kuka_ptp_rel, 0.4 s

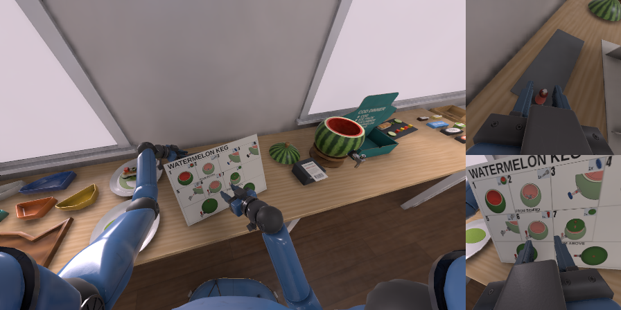R joints -28 -10 141 11 -69 -8, 443 20 159, 69 56 -47, 62 -78 -2, 42. L joints 19 42 55 48 -82 -74, 737 271 62, 45 -62 -64, -81 -59 0, 40. Torso joints 645. Base. Camera 111 1 713, 70 0 -72, 0 -100 0

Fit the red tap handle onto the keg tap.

R: PTP_REL {A1 -0.06, A2 0.01, A3 0.01, A4 -0.07, A5 -0.01, A6 0.04}
L: PTP_REL {A1 0.02, A2 0.02, A3 -0.06, A4 -0.04, A5 0.02, A6 -0.08}
L: GRIP(0.0)
